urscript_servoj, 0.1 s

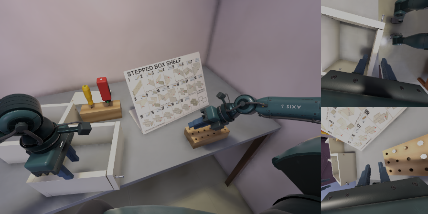R joints 58 84 -87 110 -68 27 13, 431 -309 111, 44 54 -71, -2 -79 -62, 23. L joints 72 41 -76 118 -101 96 -31, 384 125 175, 0 -4 -100, -96 28 -2, 40. Torso joints 402. Base. Head -22 42. Camera 107 -31 577, 69 -28 -67, -37 -93 0
servoj([1.0191, 1.4704, -1.5130, 1.9232, -1.1887, 0.4750, 0.2260]) # right
rq_move(201) # right
servoj([1.2489, 0.7085, -1.3209, 2.0606, -1.7614, 1.6733, -0.5488]) # left
rq_move(163) # left
set_torso([0.402])
set_base([0.000, 0.000, 0.0000])
set_head([-0.3823, 0.7330])

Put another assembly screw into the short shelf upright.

servoj([0.9934, 1.4957, -1.4963, 1.8802, -1.1971, 0.4336, -0.0746]) # right
